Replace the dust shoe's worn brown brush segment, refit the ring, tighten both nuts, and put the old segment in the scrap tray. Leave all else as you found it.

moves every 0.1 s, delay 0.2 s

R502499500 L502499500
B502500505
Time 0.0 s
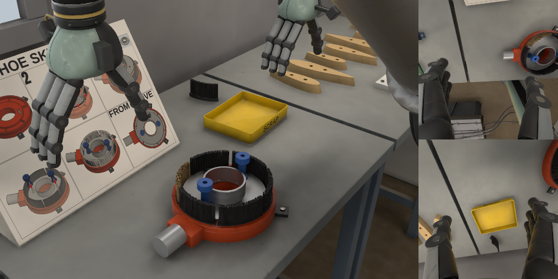C532 R549600495499600500426500433126t500425645i523574647m500574647r477574647e622520501 L465585388501600500574499567126t500576645i523426647m500426647r477426647e508495327

B506501518
B512502536
B516504550
B520505561
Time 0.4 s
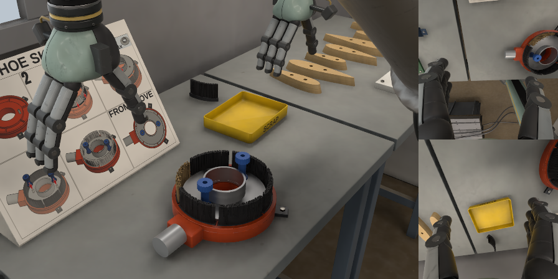C532 R544600493499600500428500430126t500425645i523574647m500574647r477574647e618520501 L465585384501600500572499570126t500576645i523426647m500426647r477426647e508495326

B521505565
B521504565
L503498499 B519504557
B515503546
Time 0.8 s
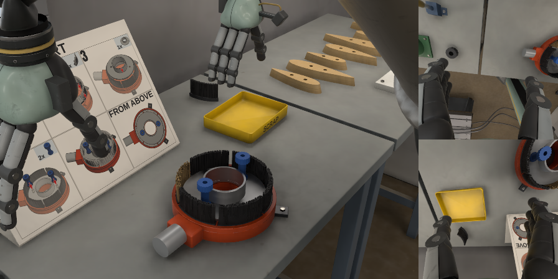C532 R516601481500600500442500418126t500425645i523574647m500574647r477574647e590520503 L457586359501600500558499582126t500576645i523426647m500426647r477426647e512495311

R503499501 B510502531
B504501513
hold
hold
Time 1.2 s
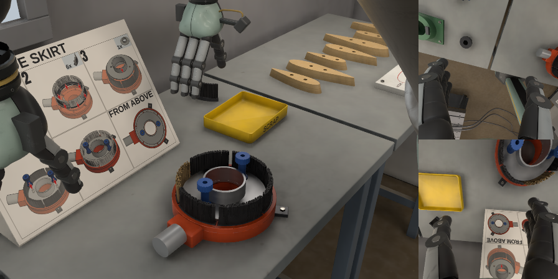C532 R499600471500600500452500412126t500425645i523574647m500574647r477574647e567520501 L455586342501600501547499588126t500576645i523426647m500426647r477426647e517495299

hold
hold
hold
R504501495500505500500t500503500i500497500m500497500r500497500e500497498 Lt500496500i500504500m500504500r500504500
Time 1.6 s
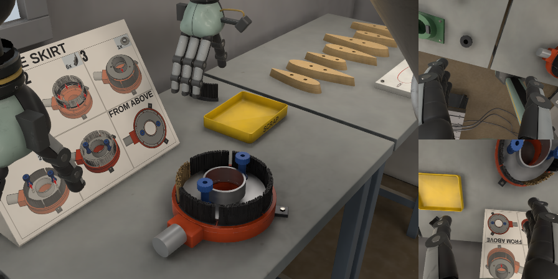C532 R500600471499600500452500412126t500425645i523574647m500574647r477574647e566520501 L456585343501600500547499588126t500576645i523426647m500426647r477426647e517495299

R509502489500511500500t500507500i500493500m500493500r500493500e501492496 Lt500493500i500507500m500507500r500507500
R514504481500519500500t500510500i500490500m500490500r500490500e502487494 Lt500490500i500510500m500510500r500510500
R518506473500526500500t500511500i500490500m500490500r500490500e502484491 Lt500490500i500510500m500510500r500510500
R521508466500533500500t500509499i500490499m500490499r500490499e501482488 Lt500491500i500510500m500510500r500510500
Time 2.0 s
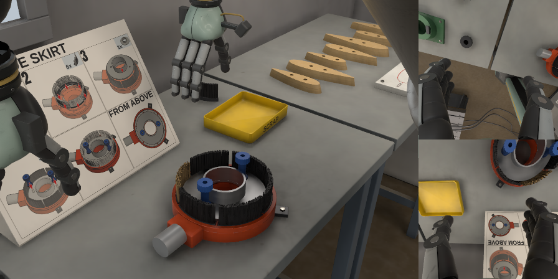C532 R501601467500600500442500418121t500429645i523568647m500568647r477568647e566518500 L456585343501600500547499588121t500571645i523432647m500432647r477432647e517495299

R524510461500538500500t500507500i500490500m500490500r500490500e498486487 Lt500492500i500510500m500510500r500510500
R525511460500540500500t500506500i500489500m500489500r500489500e493498491 Lt500494500i500511500m500511500r500511500
R524512462500538500500t500506500i500489500m500489500r500489500e489509495 Lt500494500i500511500m500511500r500511500
R520517468499532500500t500507500i500489500m500489500r500489500e486515496 Lt500493500i500511500m500511500r500511500
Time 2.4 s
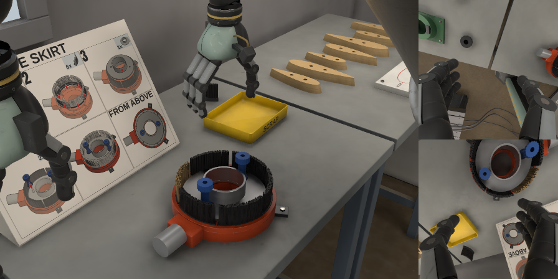C532 R510605452500600501410500457098t500440645i523556647m500556647r477556647e567511495 L456585343501600500547499588098t500560646i523444647m500444647r477444647e516495299

R515520476499525500500t500508499i500489500m500489500r500489500 Lt500492499i500511500m500511500r500511500
R510520486499515500500t500509499i500489500m500489500r500489500 Lt500492499i500511500m500511500r500511500
R505516494499506500500t500509500i500488500m500488500r500488500 Lt500491500i500512500m500512500r500512500
R503509499t500510500i500488500m500488500r500488500 Lt500491500i500512500m500512500r500512500
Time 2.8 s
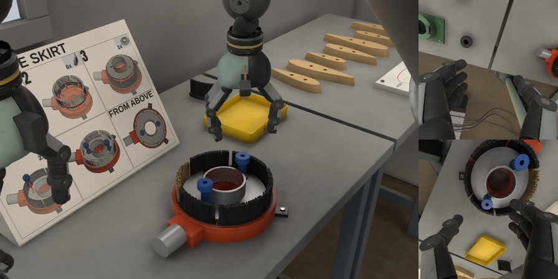C532 R517613439500600500400500499078t500447645i523543647m500543647r477543647e562516493 L456585343501600500547499588078t500553645i523457647m500457647r477457647e516495300

R502502500500500500500t500510500i500488500m500488500r500488500 Lt500490500i500512500m500512500r500512500
Rt500510500i500495500m500495500r500495500 Lt500490500i500505500m500505500r500505500
Rt500510500i500495500m500495500r500495500 Lt500490500i500505500m500505500r500505500
Rt500511500i500497500m500497500r500497500 Lt500489500i500504500m500504500r500504500
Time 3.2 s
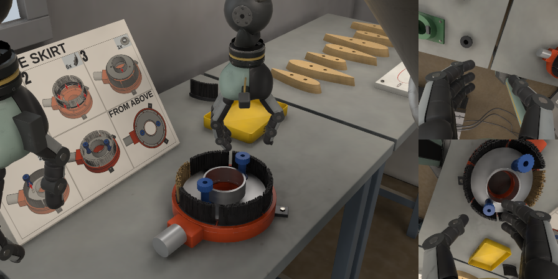C532 R518617438500600500400500502054t500457645i523529647m500529647r477529647e560519493 L456585343501600500547499588055t500543645i523471647m500471647r477471647e516495300

Rt500512500 Lt500488500
R502499501t500505499i500496499m500496499r500496499 L503498501t500496499i500503499m500503499r500503499
Rt500516496i500491498m500491498r500491498 Lt500484496i500509498m500509498r500509498
Rt500502500i500499500m500499500r500499500 L503498501t500498500i500500499m500500499r500500499
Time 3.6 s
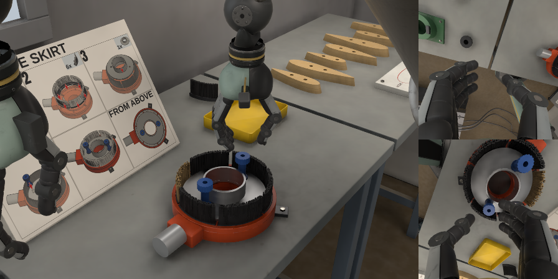C532 R518617438500600500400500502039t500469645i523526647m500526647r477526647e560519493 L456585343501600500547499588039t500532645i523475647m500475647r477475647e516495299

Rt500505499i500499500m500499500r500499500 Lt500496499i500501500m500501500r500501500
Rt500497501i500504501m500504501r500504501 Lt500502501i500496501m500496501r500496501
hold
R501503502t500498501
R501511504500498500500
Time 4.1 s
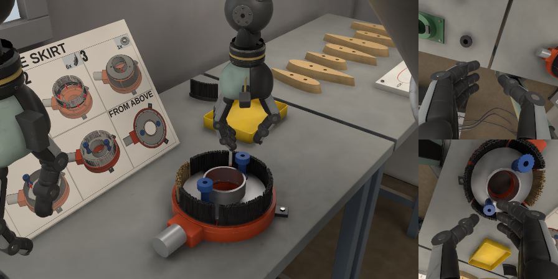C532 R518617438500600500400500502030t500475644i523523646m500523646r477523646e560519493 L456585343501600500547499588031t500526644i523477646m500477646r477477646e517495299

R501518504500497500500i500501500m500501500r500501500
R501521504
R501518503500499501500
R501514501
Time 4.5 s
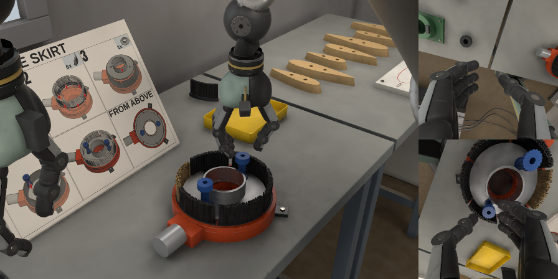C532 R518623440501600500400501499034t500473645i523525647m500525647r477525647e558523494 L456585343501600500547499588033t500527645i523476647m500476647r477476647e517495299

R501509501e497503498
hold
hold
R502499500
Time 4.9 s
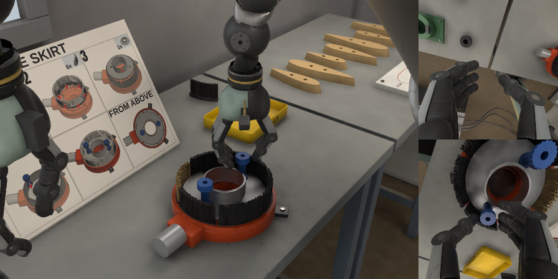C532 R518628440500600500400500499034t500473645i523525647m500525647r477525647e557525494 L456585343501600500547499588033t500527645i523476647m500476647r477476647e517495299

hold
Rt500503500i500496500m500496500r500496500
R502500500500499500500t500505500i500495500m500495500r500495500
Rt500505500i500495500m500495500r500495500
R502500500500499500500t500505500i500495500m500495500r500495500
R501499501500498500500t500503499i500499499m500498499r500499499
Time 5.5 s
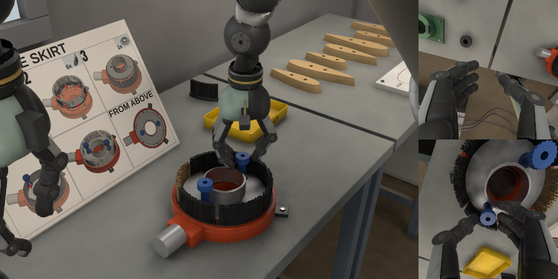C532 R518628440500600500400500498030t500475645i523522647m500522647r477522647e557525494 L456585343501600500547499588033t500527645i523476647m500476647r477476647e517494299

R502499501500498500500t500514495i500493498m500492498r500493498
R502500500500492500500t500525488i500488495m500486495r500488495
R501500500500482500500t500530484i500485494m500482493r500485494
R500499500499470500500t500525487i500490496r500490496
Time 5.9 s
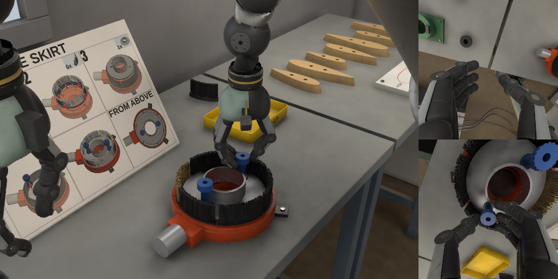C532 R518628440500600500400500496024t500479644i523518646m500520647r477518646e557525494 L456585343501600500547499588033t500527645i523476647m500476647r477476647e517494299

R499498500499458500500t500522489i500495499m500479493r500495499e501491495 L501499500
R498498500499450500500t500518492i500500501m500479493r500500501
R499498499500447500500t500515494i500503502m500482495r500503502
R499498498500447500500t500513495i500504502m500485496r500504502e499488491
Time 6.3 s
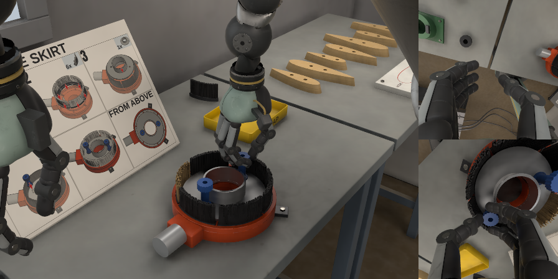C532 R519628440500600500411500455021t500484643i523505641m500523647r477505641e558523493 L457585343501600500547499588033t500527645i523476647m500476647r477476647e517495299

R500499498499447500500t500510496i500505502m500487496r500505502
R500499498499446500500t500508497i500505502m500489497r500505502e500488491
R501499498499446500500t500507498i500504502r500504502
R502499498499446500500t500507498i500503501m500488497r500503501
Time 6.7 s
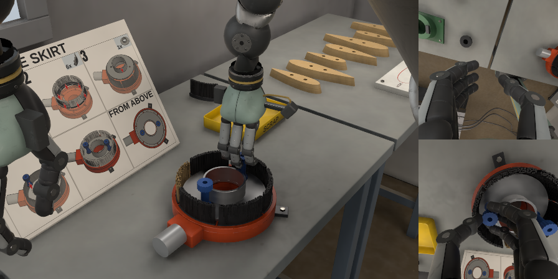C532 R518628440500600500468500405022t500482644i523508643m500522647r477508643e558518490 L456585343501600500547499588033t500527645i523476647m500476647r477476647e517495299

R502499498500446500500e500489490
R502499499500446500500m500490497
R502499499499447500500t500507497i500501500r500501500e501488489
R502499500499447499500t500507498m500491498
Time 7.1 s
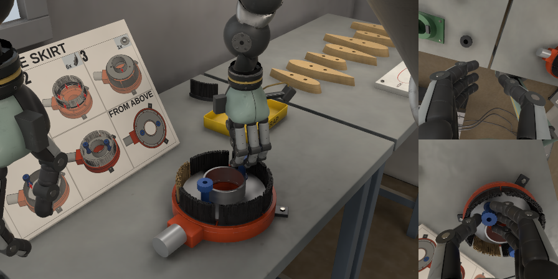C532 R518628440500600500546500411022t500481644i523512645m500521647r477512645e558513487 L456585343501600500547499588033t500527645i523476647m500476647r477476647e517495299

R503499500500446500500
R503499500500447500500t500509497m500490497e500490489
R503500500499447500500t500510497i500499500r500499500
R503500500499447499500m500491497
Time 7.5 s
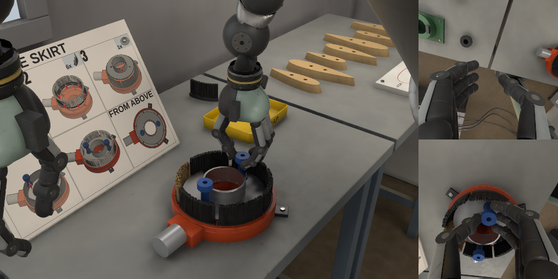C532 R518628440500600500595500470022t500480645i523513645m500520647r477513645e559509483 L456585343501600500547499588033t500527645i523476647m500476647r477476647e517495299

R503499501500447500500m500490497e500499497
R503499501500447500500t500509497
R503500501499447499500t500508497i500501500m500491497r500501500e499503502
R503500501499447499500t500507498m500492498
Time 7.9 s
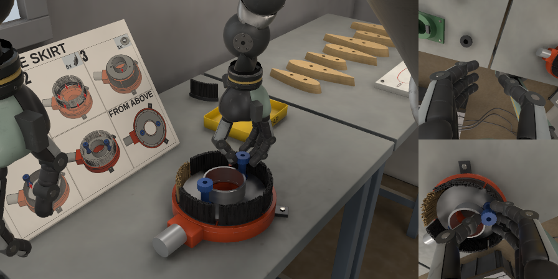C532 R517628440500600500588500547022t500480645i523512645m500520647r477512645e559505479 L456585343501600500547499588033t500527645i523476647m500476647r477476647e517495299

R503500502500447500500t500506498i500502501r500502501e499502502
R502499502500447500500
R502500501500447500500t500507498e499501500
R502500501499447500500e499503502
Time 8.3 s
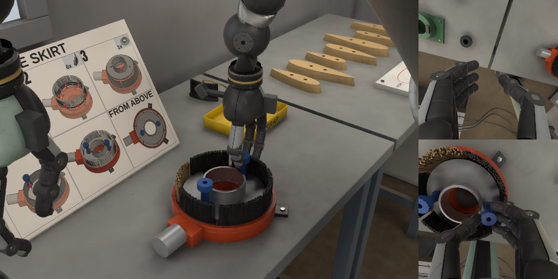C532 R518628440500600500529500596022t500480645i523513645m500520647r477513645e559505480 L456585343501600500547499588033t500527645i523476647m500476647r477476647e517494299

R502500502499447500500
R502500502500447500500t500506499m500493498
R502499501500448500500t500505499
R501499501500460500500i500501500r500501500
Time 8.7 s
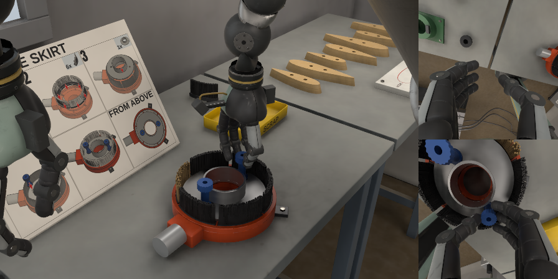C532 R518628440500600500443500582022t500480645i523514646m500520647r477514646e560504478 L456585343501600500547499588033t500527645i523476647m500476647r477476647e517494299

R501500502500480500500t500504499m500494498
Rt500503499i500502500r500502500
Rt500502499m500495498
Rm500494498
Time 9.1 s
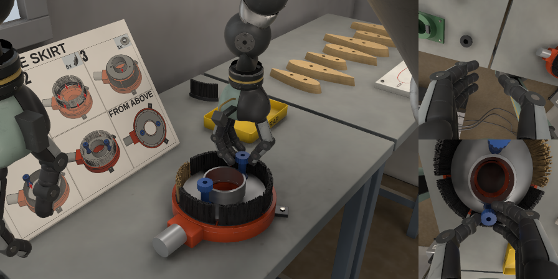C532 R518627440500600500412500548023t500480645i523514646m500520647r477514646e560502476 L456585343501600500547499588033t500527645i523476647m500476647r477476647e517495299

R502500501500503500500t500502499m500497499
R502500501500508500500t500501500i500499500m500501500r500499500
R502500501500520500500t500500501i500499500r500499500
R501499500500534500500t500499500i500501500m500501500r500501500
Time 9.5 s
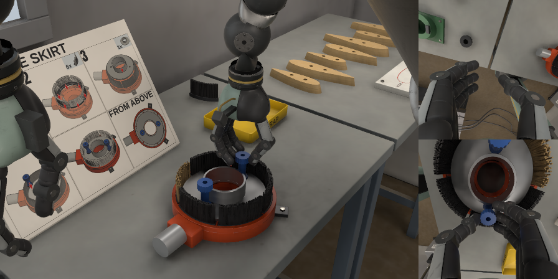C532 R518628440500600500413500549023t500479645i523516646m500520647r477516646e560502476 L456585343501600500547499588033t500527645i523476647m500476647r477476647e517494299

R501499500500545501500t500499500m500501500
R501499500501551501500t500499499i500502500m500501500r500502500e498509508
R501500500501555500500t500495499i500506500m500505500r500506500
R501499499500555500500t500494500i500507501m500504500r500507501
